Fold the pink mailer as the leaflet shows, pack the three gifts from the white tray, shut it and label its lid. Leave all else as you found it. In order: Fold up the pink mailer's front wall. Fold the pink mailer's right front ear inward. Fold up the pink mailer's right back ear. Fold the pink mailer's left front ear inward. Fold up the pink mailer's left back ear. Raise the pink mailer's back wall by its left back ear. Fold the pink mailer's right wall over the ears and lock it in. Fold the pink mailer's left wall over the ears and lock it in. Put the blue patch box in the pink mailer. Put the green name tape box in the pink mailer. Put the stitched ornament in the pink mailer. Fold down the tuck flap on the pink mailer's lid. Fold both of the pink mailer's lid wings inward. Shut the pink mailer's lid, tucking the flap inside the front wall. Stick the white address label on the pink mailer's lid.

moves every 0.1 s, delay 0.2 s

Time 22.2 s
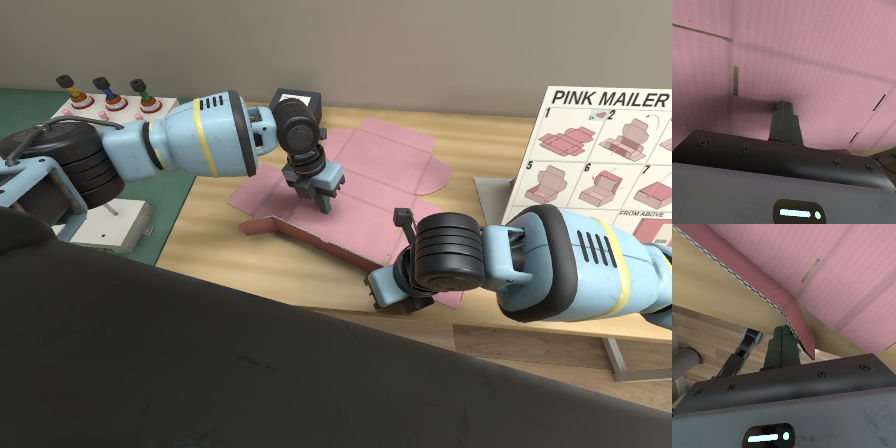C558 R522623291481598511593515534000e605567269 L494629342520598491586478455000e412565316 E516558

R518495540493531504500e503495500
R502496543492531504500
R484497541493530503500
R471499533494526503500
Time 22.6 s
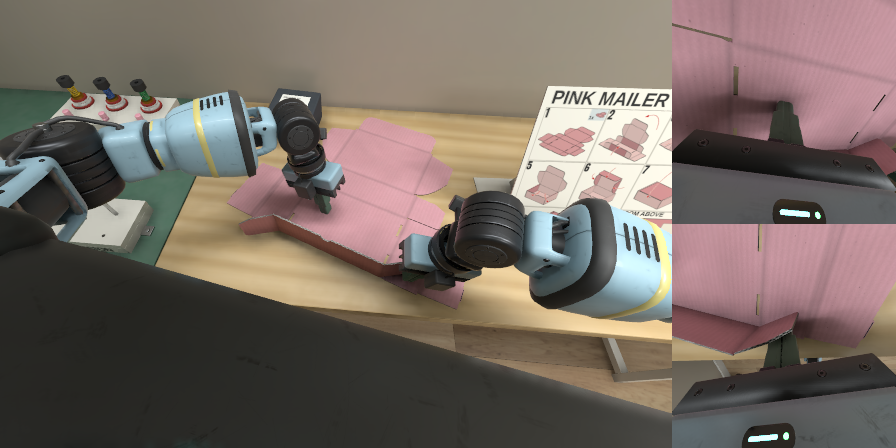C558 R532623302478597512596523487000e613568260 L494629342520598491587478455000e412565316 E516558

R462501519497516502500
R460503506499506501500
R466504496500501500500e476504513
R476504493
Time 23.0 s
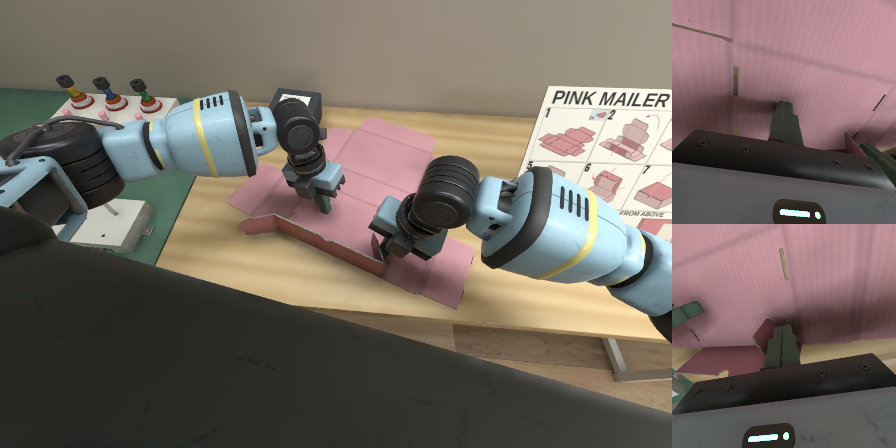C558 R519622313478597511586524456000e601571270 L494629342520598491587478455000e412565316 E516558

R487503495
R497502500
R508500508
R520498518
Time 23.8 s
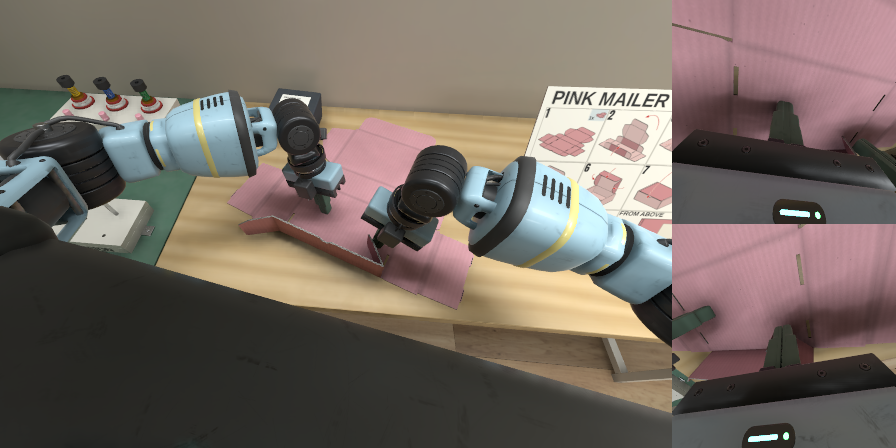C558 R521621319479597511586524456000e597570273 L494629342520598491587478455000e412565316 E516558

R560506514494500489500e516484496
R560508510494500488500
R553512510495500490500
R542516510497500494500
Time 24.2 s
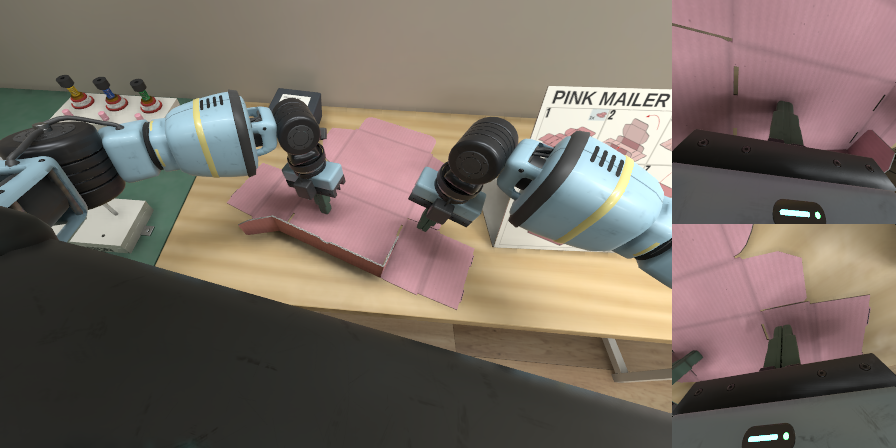C558 R546622327492600505589509455000e604564270 L494629342520598491587478455000e412565316 E516558

R525519507498500497500
R510519504
R501513503500500499500
R499506503
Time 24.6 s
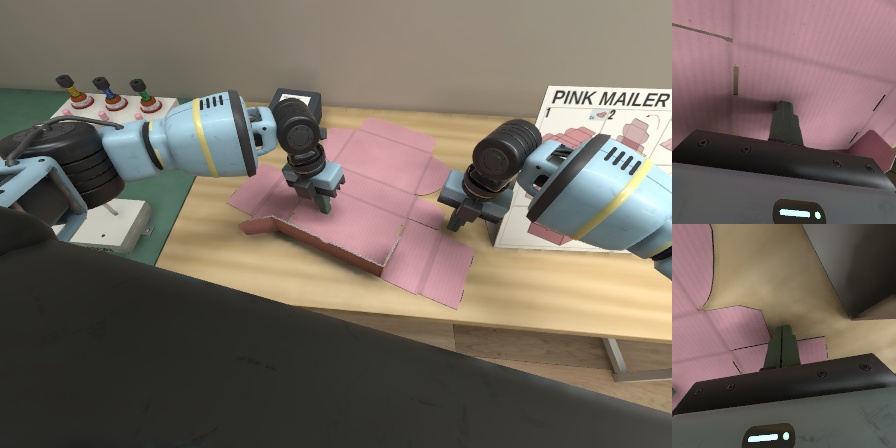C558 R561628330499600500589501454000e607563268 L494629342520598491587478455000e412565316 E516558

hold
hold
R495502504
R490501505
R487501506
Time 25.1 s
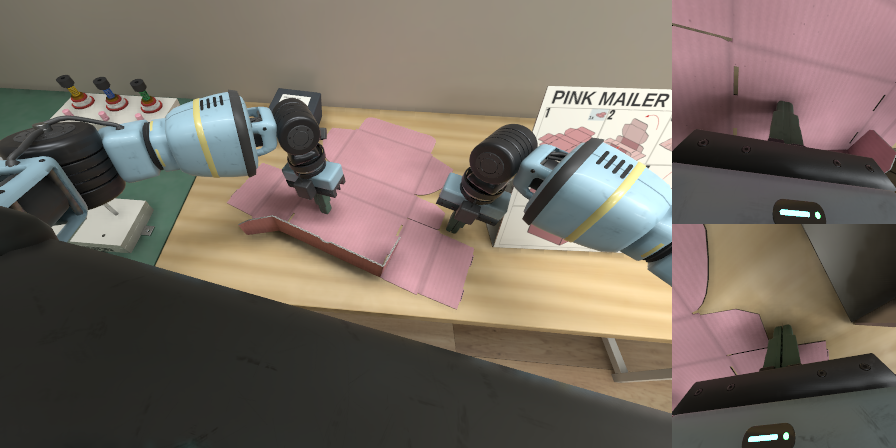C558 R561629330500600500589500455000e607564269 L494629342520598491587478455000e412565316 E516558

R489502506
R493501505
R495499504
R495494504
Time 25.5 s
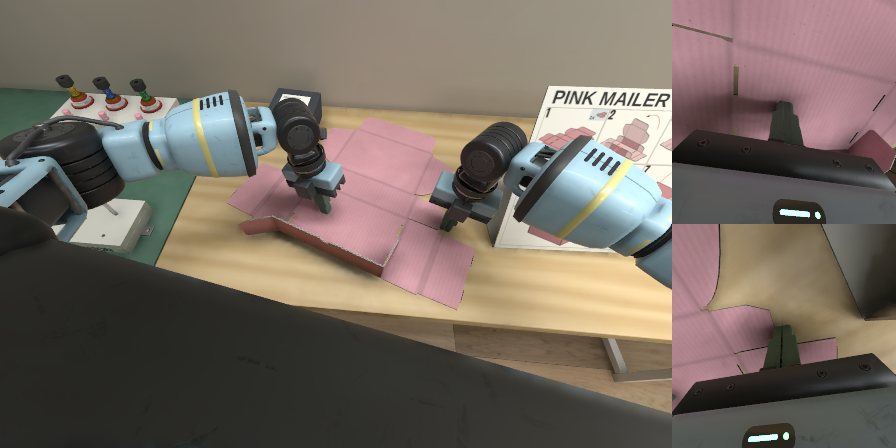C558 R558629331501600500589499454000e604565270 L494629342520598491587478455000e412565316 E516558

R494488505e500491503
R492482506
R489478507
R482475510
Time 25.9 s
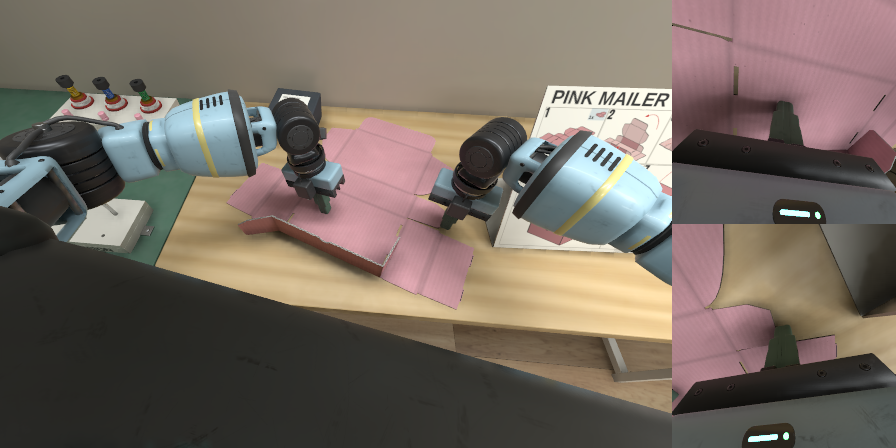C558 R557627331501600500589499454000e604563271 L494629342520598491587478455000e412565316 E516558

R475476514
R464486519
R457500523
R456512525
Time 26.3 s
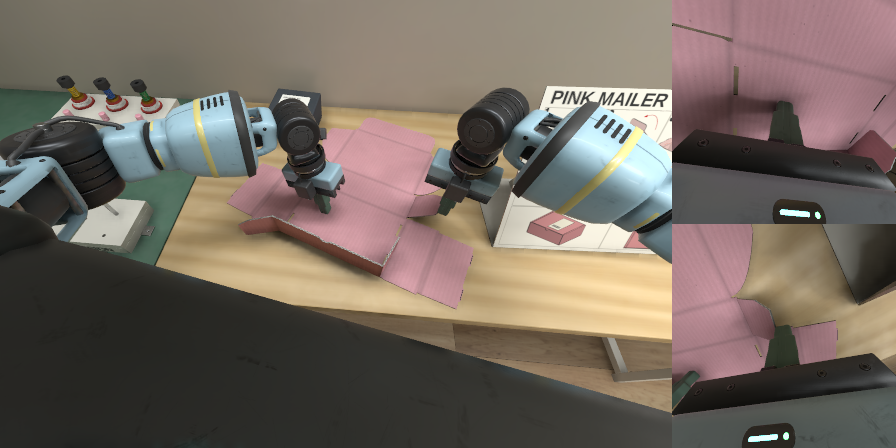C558 R552616334501600500589499454000e600559275 L494629342520598492587479455000e412566316 E516558

R460520523
R471525516e466506510
R483522510
R493514506
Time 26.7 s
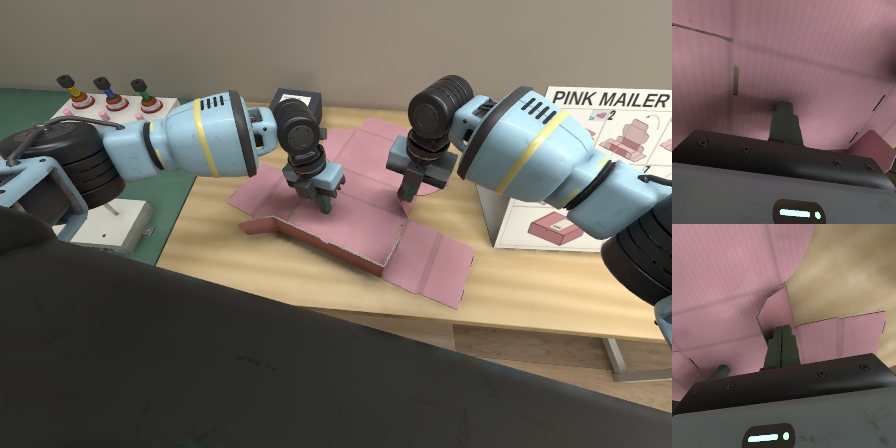C558 R535619343501600500589500454000e583560283 L494629342520598491587478455000e412565316 E516558

hold
hold
hold
hold
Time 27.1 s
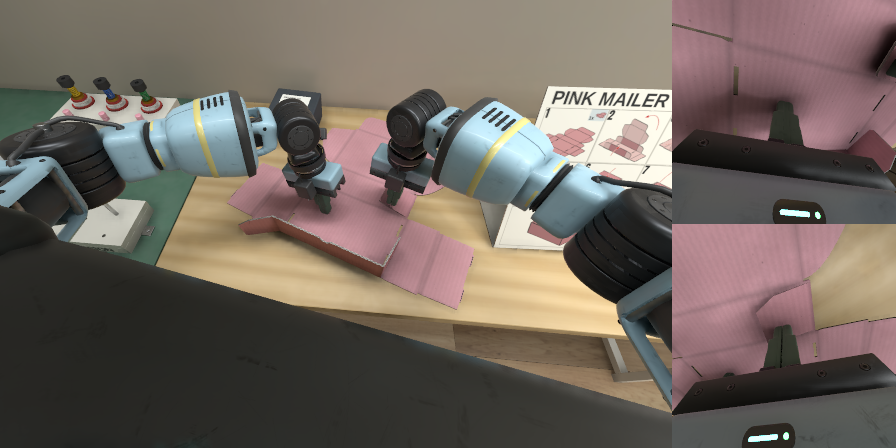C558 R530625345500600501589500455000e577562285 L494629342520598491587478455000e412565316 E516558

hold
R500503504
R500503505
hold
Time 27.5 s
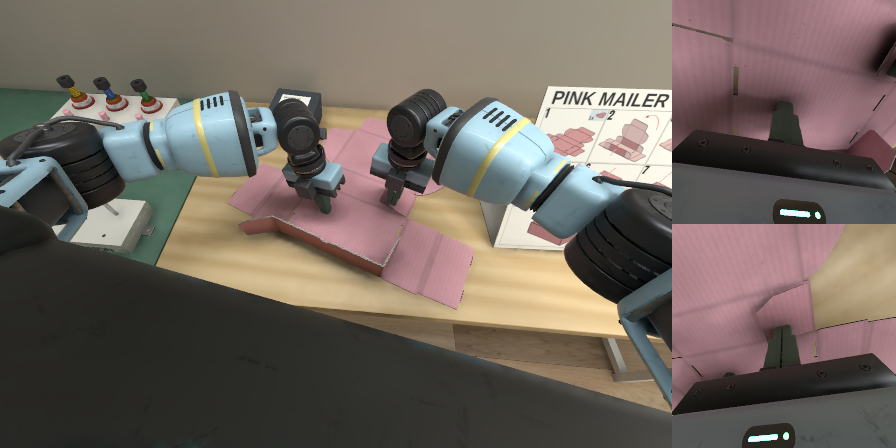C558 R530625345500600501589500455000e577562285 L494629342520598491587478455000e412566316 E516558

hold
R500502502
hold
R498498497 L495515497
R494490490 L494502498
R486486479501500502500 L488485496
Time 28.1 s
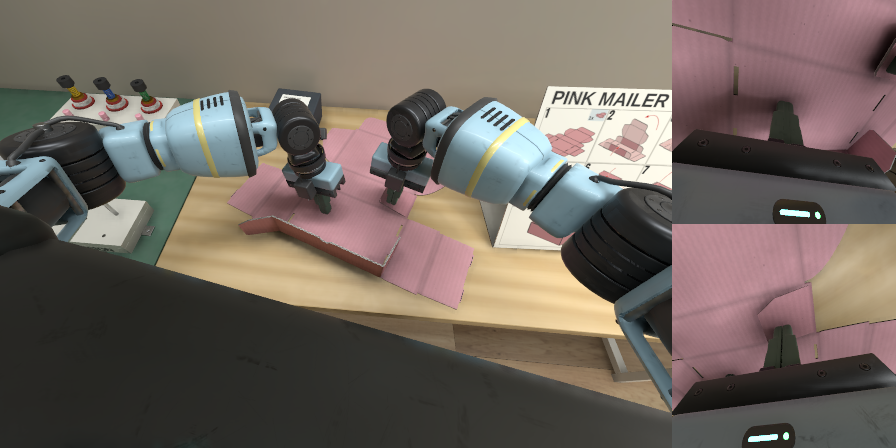C558 R530625346500600501589500454000e576562285 L494629342520598491587478455000e412565316 E516558

R476487468502500506500 L482465493
R469496463504500509500 L475454486e470476496
R469507466505500510500e515515489 L466457477e461476490
R476518476504500509500 L459470468e454482481
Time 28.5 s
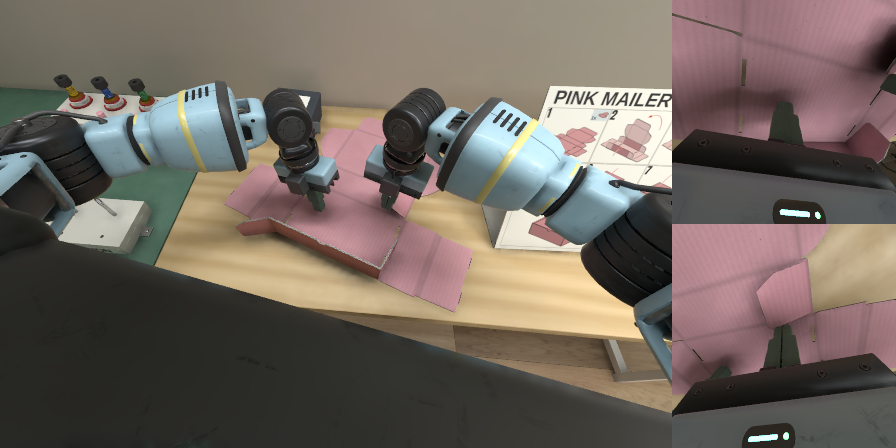C558 R524620337496600503589504455000e582562282 L490622339519598490587479455000e408562314 E516558

R487525488 L457484461499500499500e451488473
R496528494 L457500458498501498500e452493468
R500524495 L460513461
R502518496 L469530476498500499500
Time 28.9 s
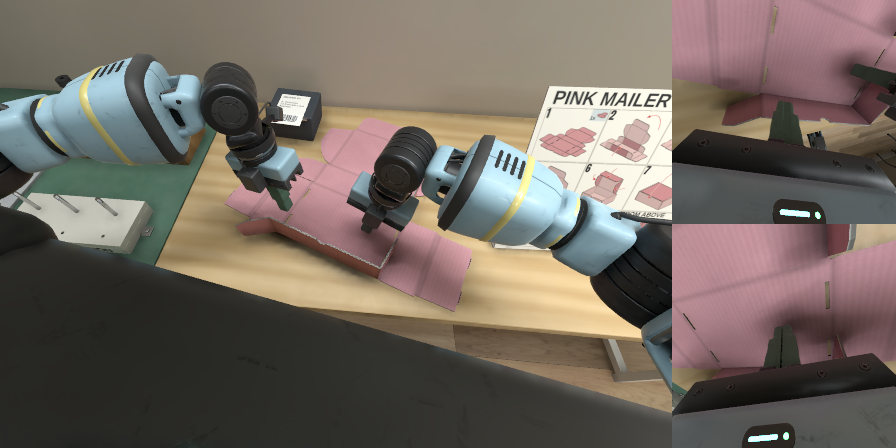C558 R514626326485598509588517455000e586569278 L474608327520598491587478456000e389554307 E516558

L482548499
L488546522
L489525540
L498505549
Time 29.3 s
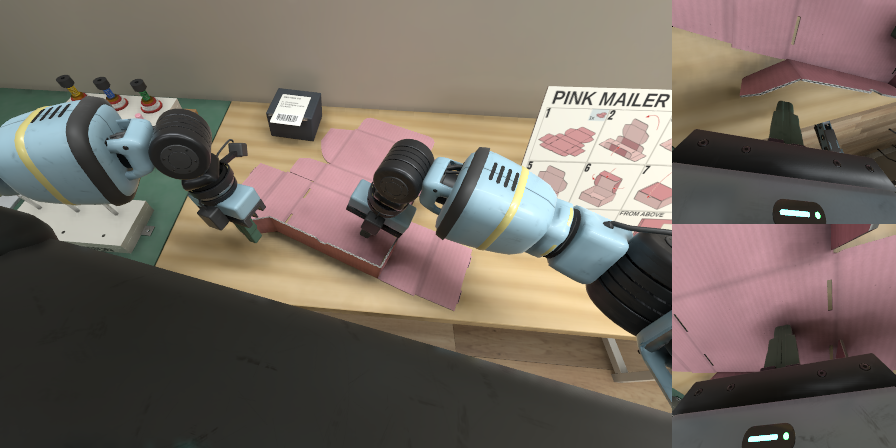C558 R514628326484598510588519456000e587571278 L461620318522597489586476456000e377556297 E516558

L517496548e528502524
L536493535
L549494516
L548498494
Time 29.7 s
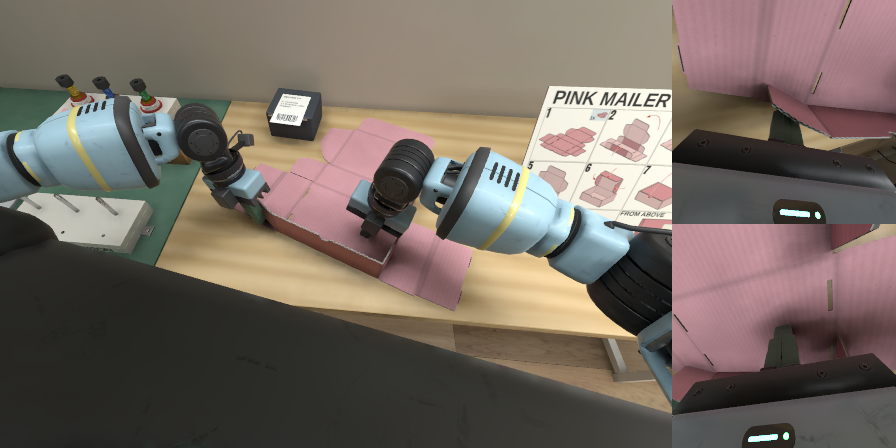C558 R514628326484598510588519456000e587570278 L461626335522597488586475456000e383558302 E516558

L537501477
L523504469
L512504470
L505503479
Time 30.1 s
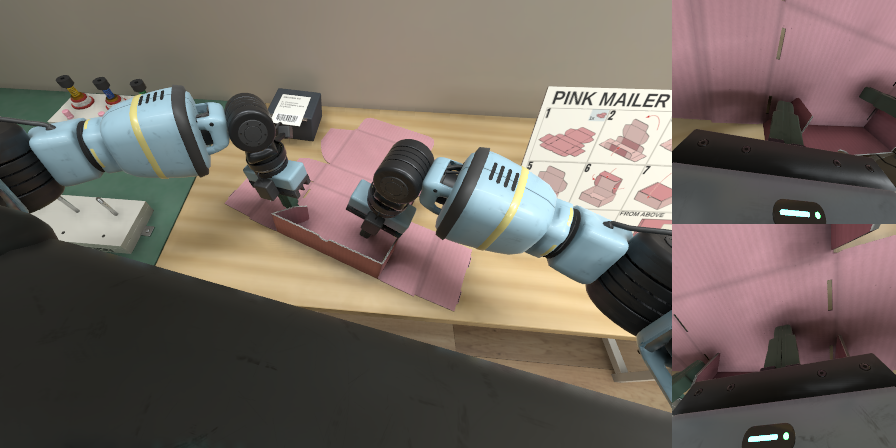C558 R514628326484598510588519455000e587571277 L479624334521597489586476456000e396562310 E516558

hold
L500495499e498494501
L500483503
L499468502
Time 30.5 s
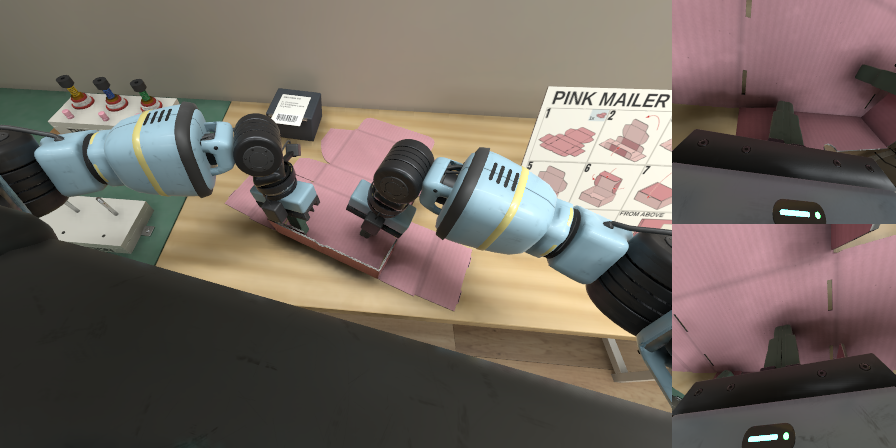C558 R514628326484598510588519456000e587571278 L483625325521597489586476456000e397564310 E516558

L496455498
L489458486500500501500
L480474468501500503500
L475497461502500504500
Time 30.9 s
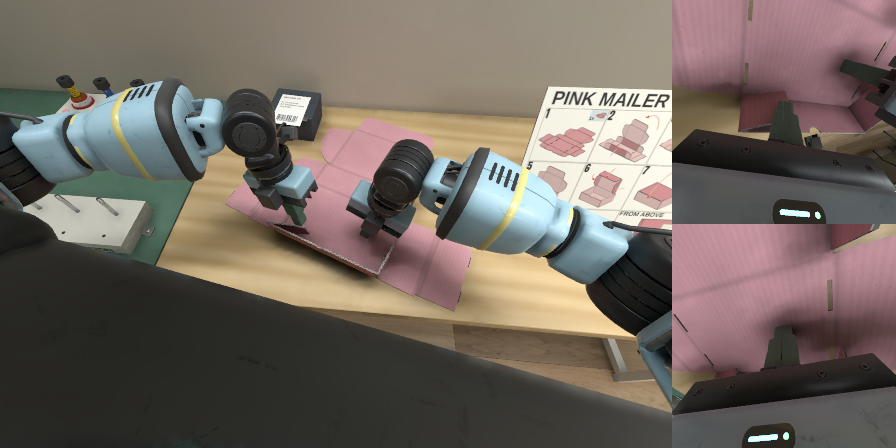C558 R514629326484598510588519456000e587571277 L482612325522597489586476456000e395558311 E516558

L476518465502500504500e480501486
L486529483501500503500
L499529507
L507521522
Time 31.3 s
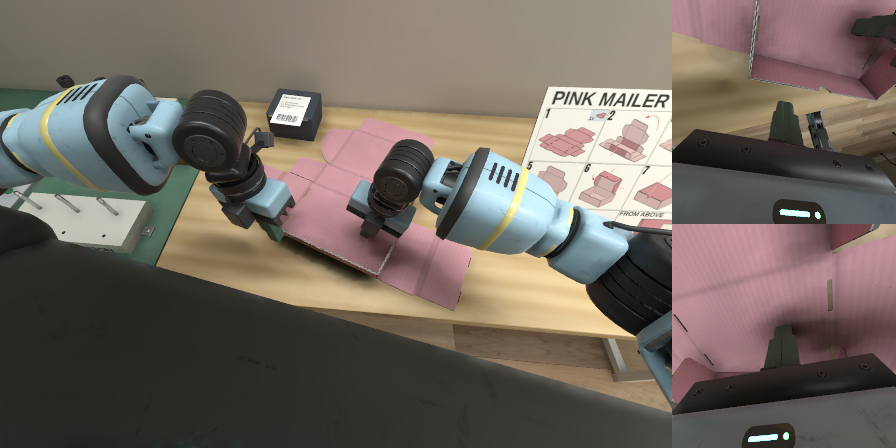C558 R514628326484598510588519456000e587571278 L473609311517598492587481455000e386555306 E516558

L510511526
L511503525
L510501522
L507501517
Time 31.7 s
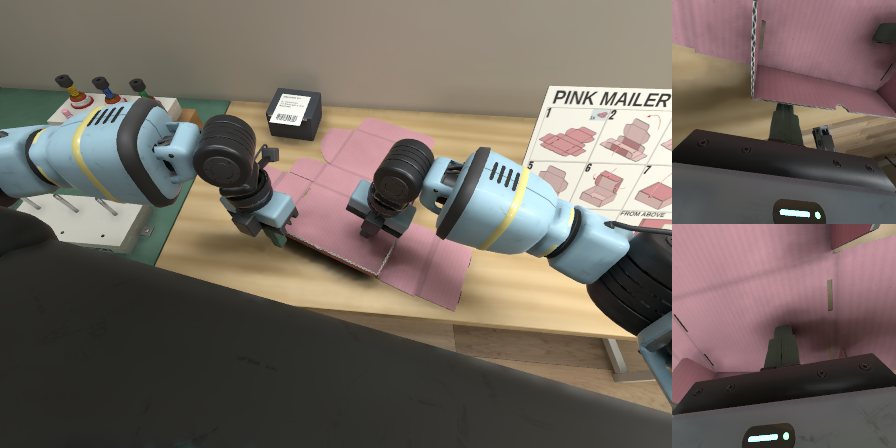C558 R514628326484598510588519456000e587570277 L474617316516598492588482455000e389558306 E516558

hold
L495500506
L484500505
L472501507501500501500
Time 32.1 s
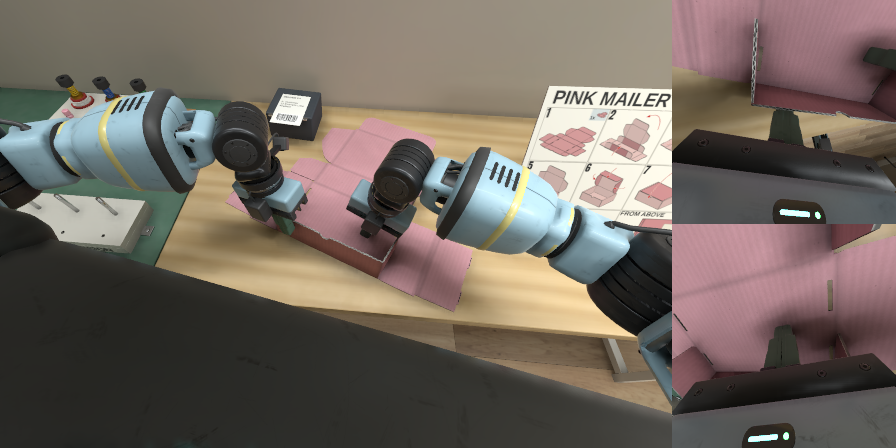C558 R514628326484598510587519455000e587570278 L477618322515598491588483455000e393559309 E516558

L464503510502500504500e478489487
L464504521504500507500
L468506535505500511500
L482508546504500511500
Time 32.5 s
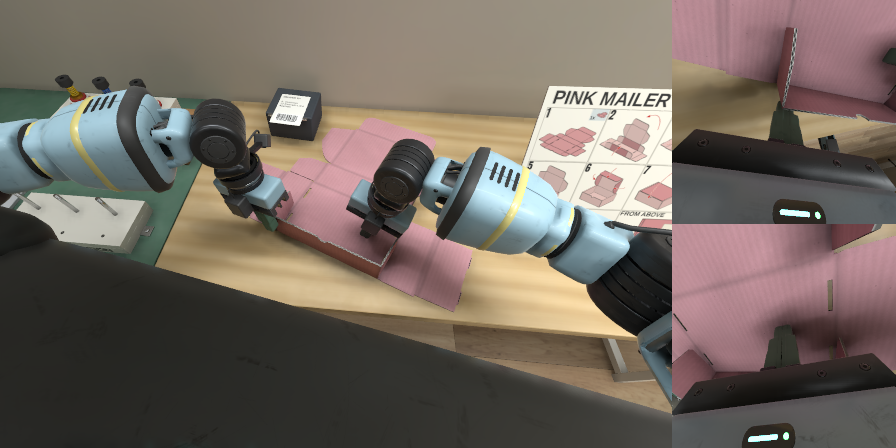C558 R514628326484598510587519455000e587570277 L466618325513599493588485455000e385556304 E516558

L501509553503500506500
L515509556
L520509556e540503522
L521508555
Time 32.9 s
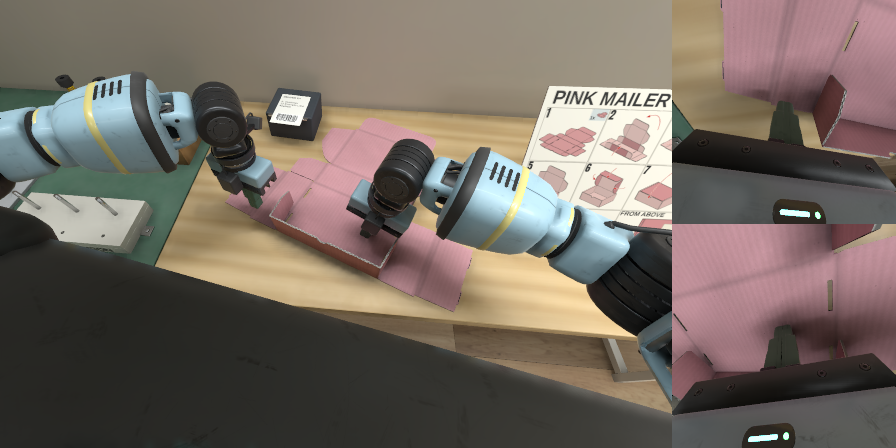C558 R514628326484598510587519455000e587570277 L458621342501600499589499454000e389555307 E516558

L521508555
L517512549
L511515542
L505518530
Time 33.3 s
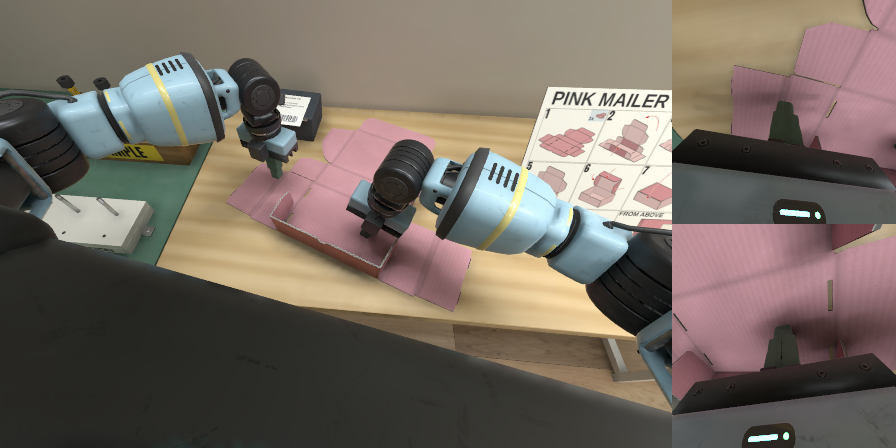C558 R514629326484598510587519455000e587571278 L466624366500600499589500454000e407558317 E516558

L503519515
L502516505
R501518496
hold
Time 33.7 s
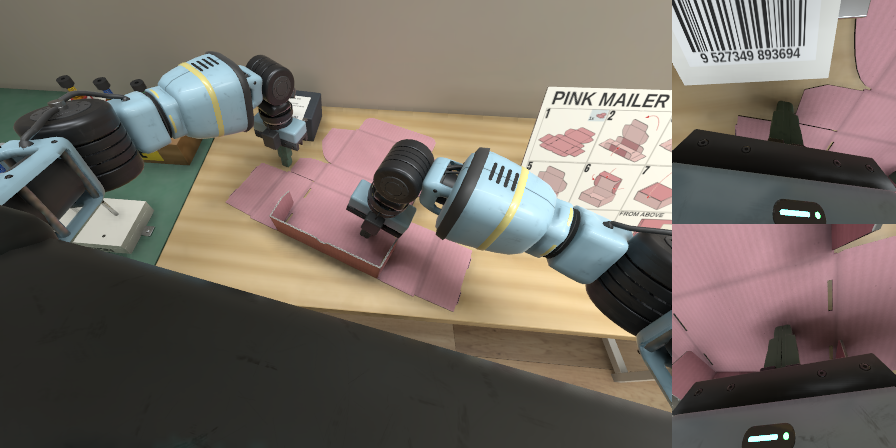C558 R514629327484598510587519455000e587571278 L469630378500600499589500454000e421560320 E516558

hold
L503508500
L505505497500501499500
L509505495
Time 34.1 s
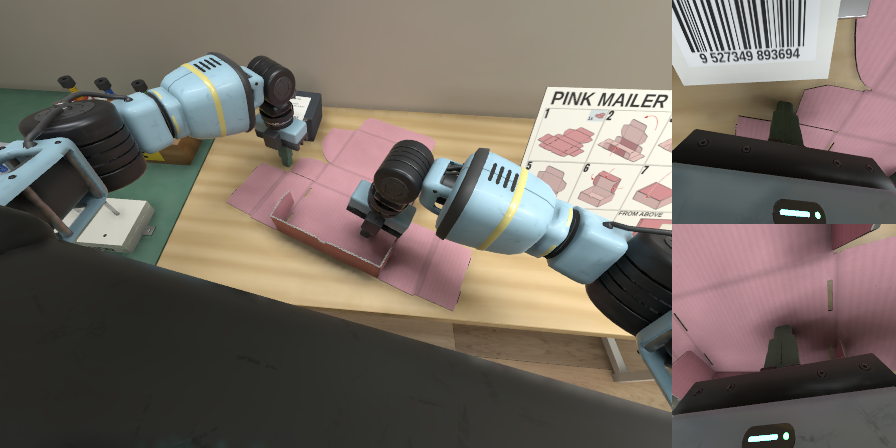C558 R514629327484598511587519455000e587571278 L469630379499600500589500454000e421561320 E516558

L512506493
L512505494
L508503496
L507498497
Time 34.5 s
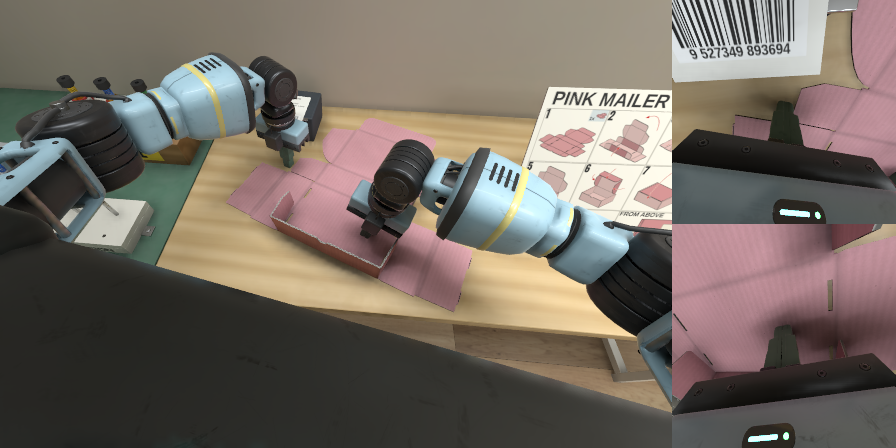C558 R515629326484598510587519455000e587571278 L470630377499600500589501454000e421561319 E516558

L507492497e498493502
L509483496
L513478494
L519475491
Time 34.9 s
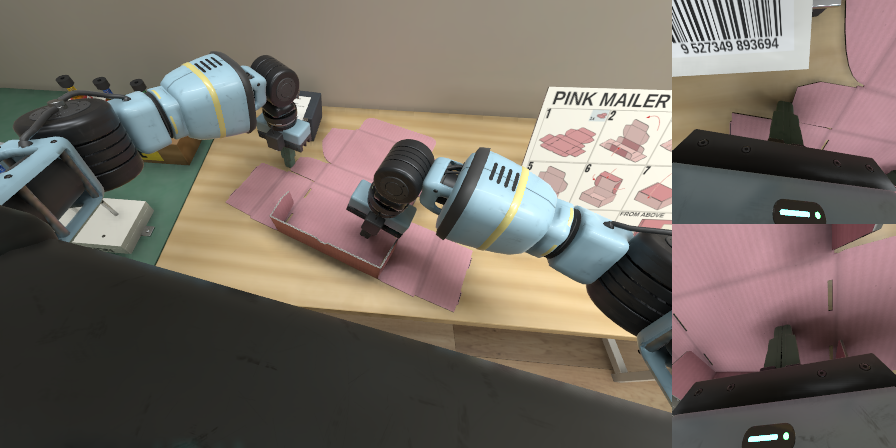C558 R514628326484598510587519455000e587571277 L471628376499600500589501454000e420559319 E516558

L526477487
L537487481
L546501476
L546514477
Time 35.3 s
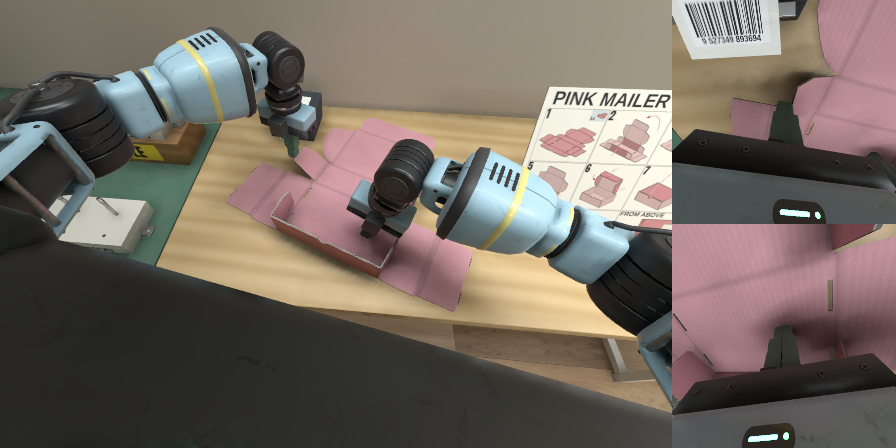C558 R515629326484598510587519455000e587571278 L476617374499600501589501454000e420554321 E516558

L540520480e525509501
L529525485
L517522492
L508514497
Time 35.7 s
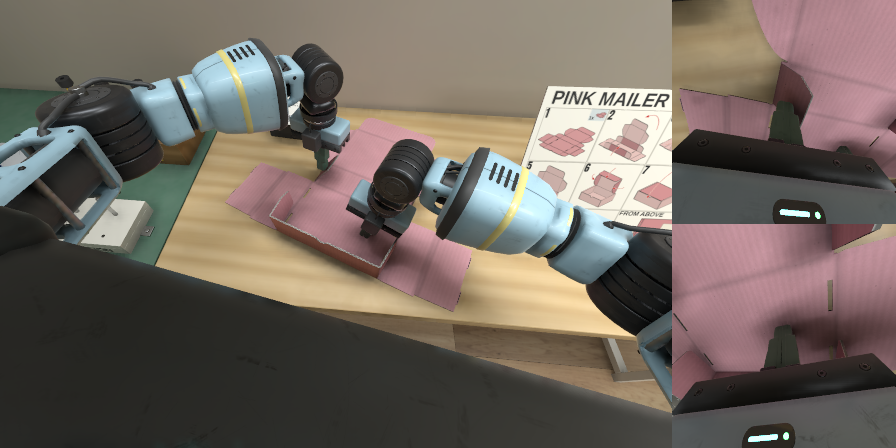C558 R514628326484598510587519455000e587571277 L494621364500600500588500453000e429557321 E516558

hold
hold
hold
hold
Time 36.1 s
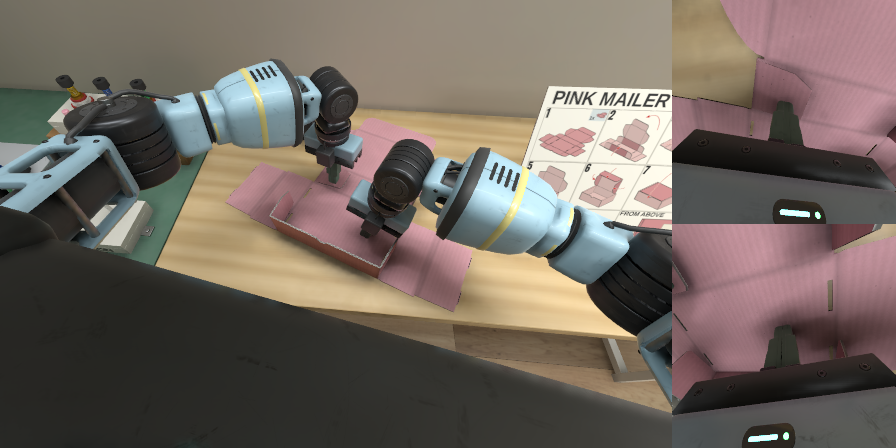C558 R514628326484598510587519455000e587571277 L498627362500600500588500453000e433560321 E516558

hold
L500502502
hold
L500502502
hold
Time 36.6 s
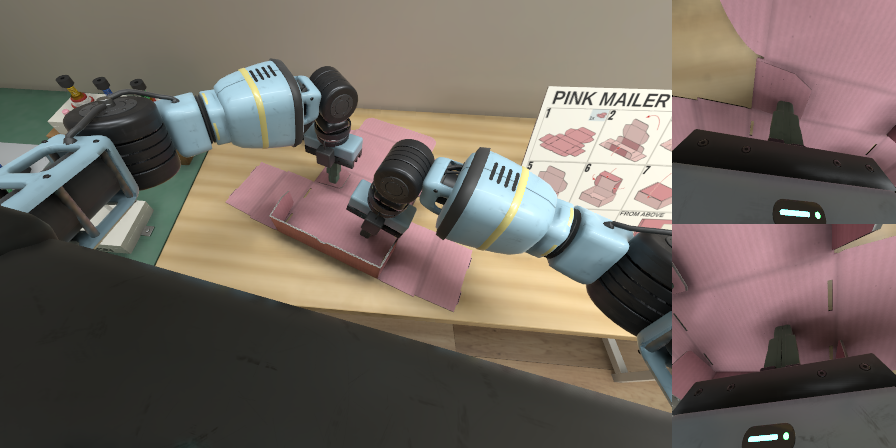C558 R514628326484598510587519455000e587571277 L498627362500600500588500453000e433560321 E516558

hold
L500488504500500500536
L499474507
L495460513
L491457519
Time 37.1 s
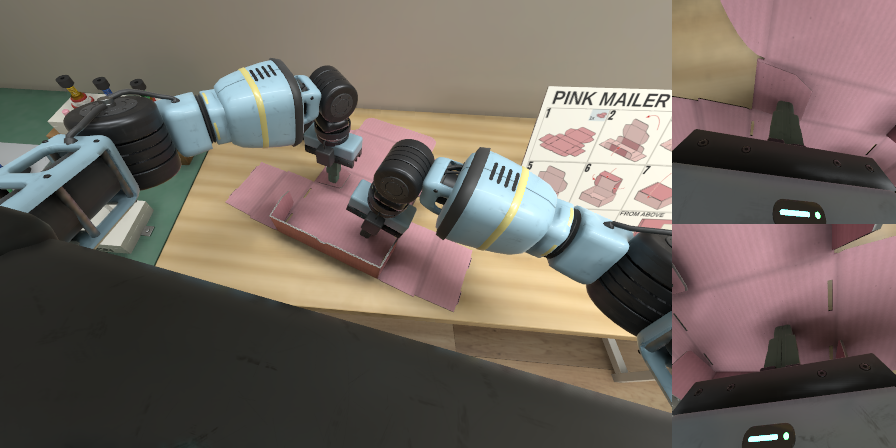C558 R514628326484598510587519455000e587571277 L498625362500600500588500453005e433559321 E516558

L486476523
L483504523499500501500
L487521515
L496524506e502507499
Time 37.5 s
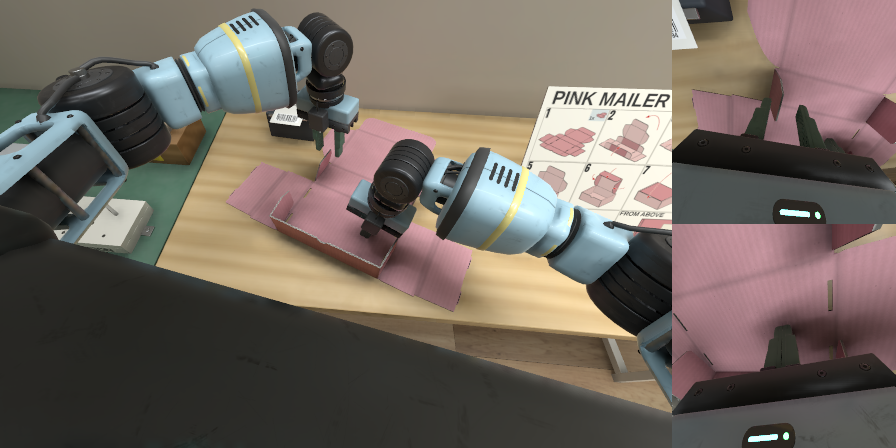C558 R514628326484598510587519455000e587571278 L495610369501600500588500453036e432552323 E516558

L500517501e501504499
hold
hold
hold
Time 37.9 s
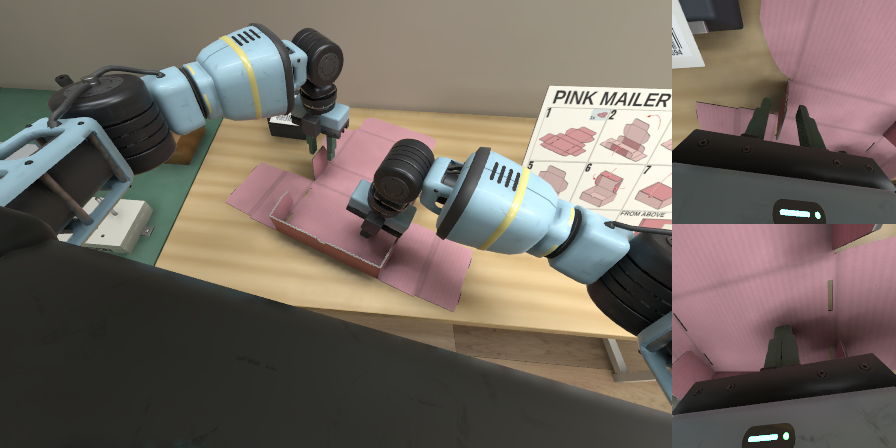C558 R514628326484598510587519455000e587570277 L491617373499600499588500453036e433554322 E516558

L501502501500500500464
hold
hold
hold
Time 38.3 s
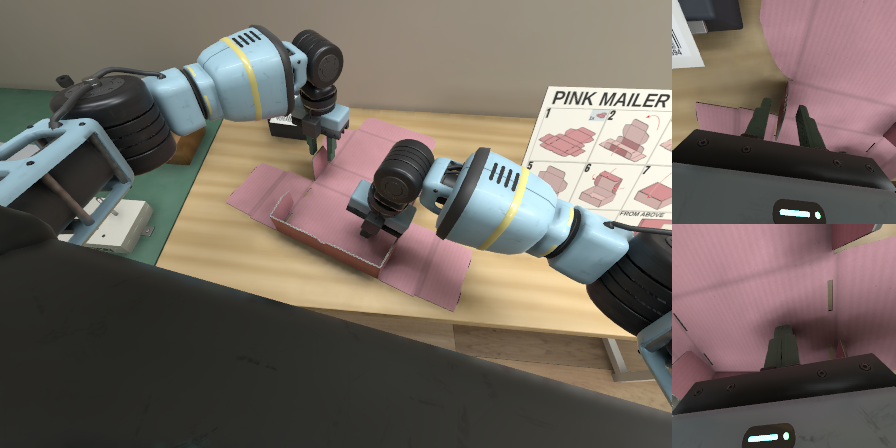C558 R514628326484598510587519455000e587571277 L491618373500600500588500453031e433555322 E516558

hold
hold
L499500500
L496497494502500499500
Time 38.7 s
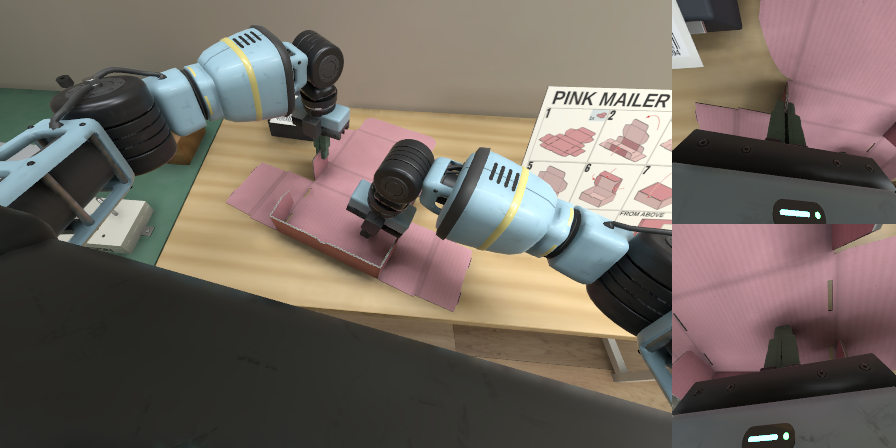C558 R514628326484598510587519455000e587571277 L492618373500600500588500453002e434555322 E516558

L491493487504499498500
L487491478504499497500
L487492473504500497500
L487496470504502497500
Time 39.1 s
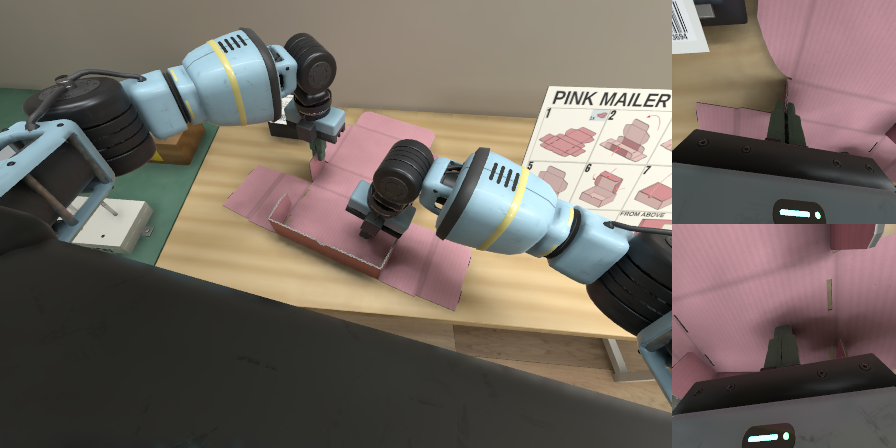C558 R514628326484598509588519456000e587570277 L489616369502600507589501454002e427555321 E516558

L488502467504503496500
L488511467503503496500e467504488
L488521468501503498500
L490530473500503499500
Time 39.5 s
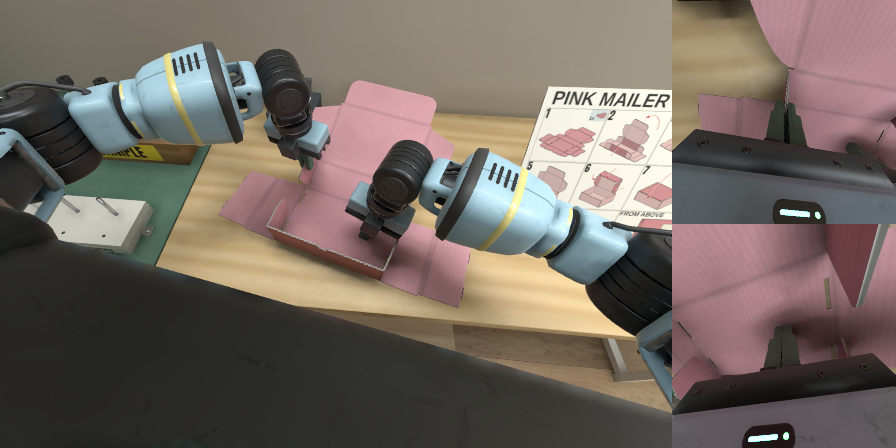C558 R514629325484598509588519456000e587571278 L483614360509598520590501456003e409556318 E516558

L493537480499503500500
L497541490
L502541499
L504537504
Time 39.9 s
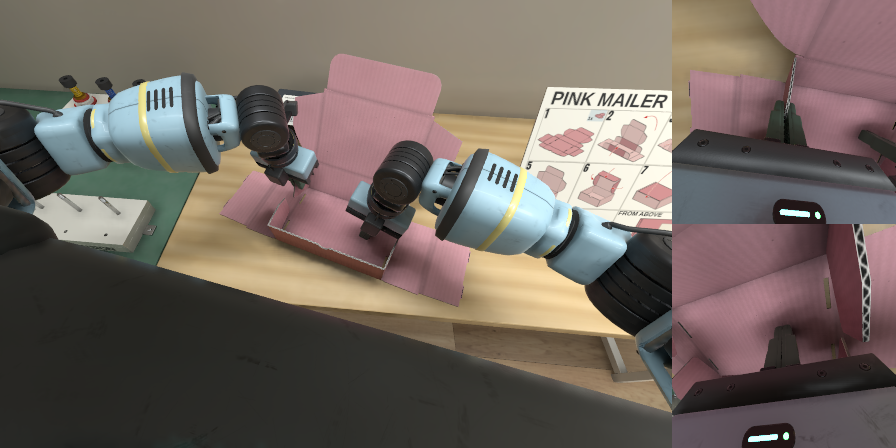C558 R514629326484598510588519456000e587571279 L479620352512596525590500456003e400558314 E516558

R503516500 L503533504
R503506500 L502527503
R502491499 L502521504
R502470499
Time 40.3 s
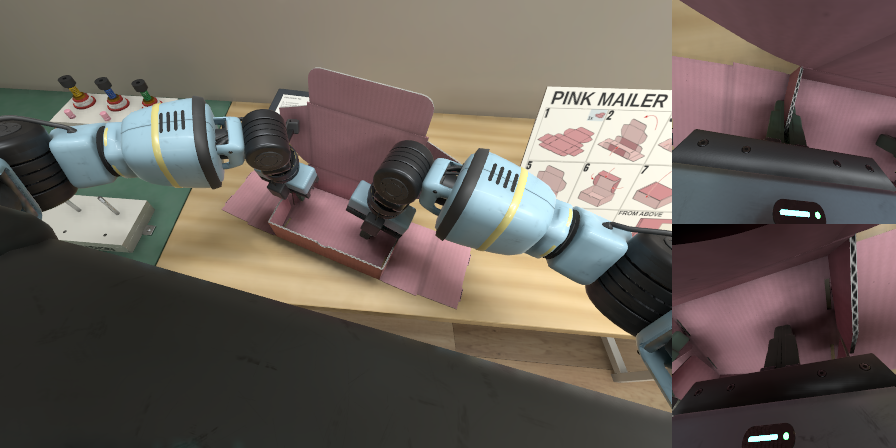C558 R514629326484598510587519455000e587571278 L479628351512596525589501454003e400562313 E516558

R503450499499500499500
R509446492498500496500e508470508
R518454484496501493500e513471504
R533474478495501493500e524482494
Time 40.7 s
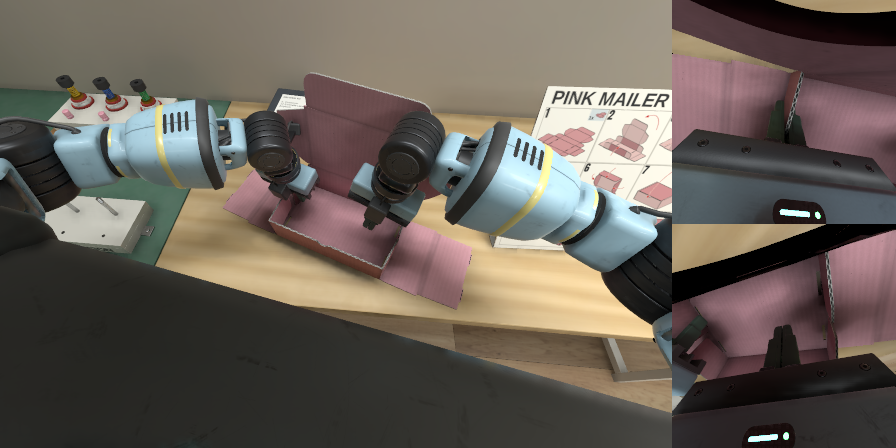C558 R515613324486599508588516455000e588566279 L480629351512596524588501453002e401563312 E516558

R546493475496500494500e535492483
R553506474496500495500
R554512475497500495500
R551520478497500496500
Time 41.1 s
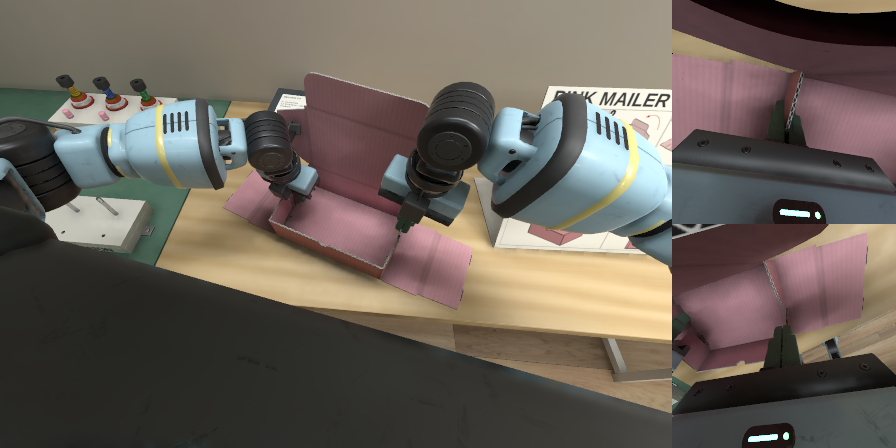C558 R531604314496600504588506454000e598557277 L480629351512596524588501453002e401563312 E516558

R549527481
R548533483499500499500e533507462
R544535484e529506463
R536535488e521507469
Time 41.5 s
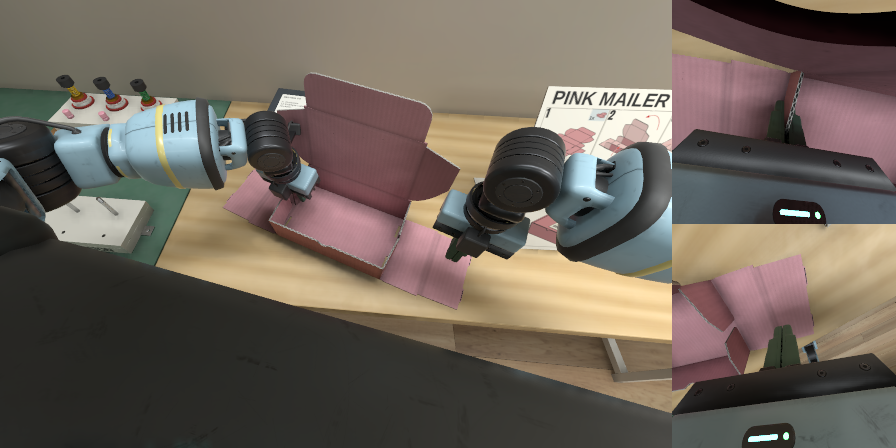C558 R552612304500600501588501453000e615560263 L480629351512596524588501453002e401563312 E516558

R526534492
R514529497
R504523500
R500513502
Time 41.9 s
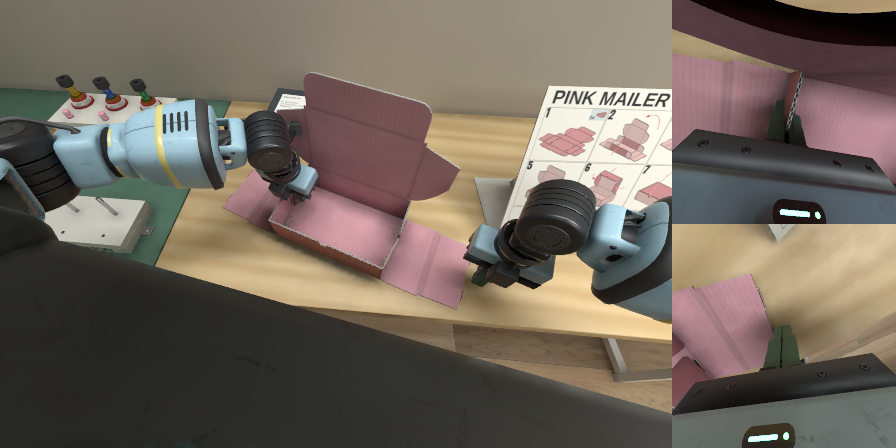C558 R566626298500600501589500454000e624563249 L480628351512596524588501453002e400562312 E516558

hold
hold
R496505507500498500500
R493503512500496500500
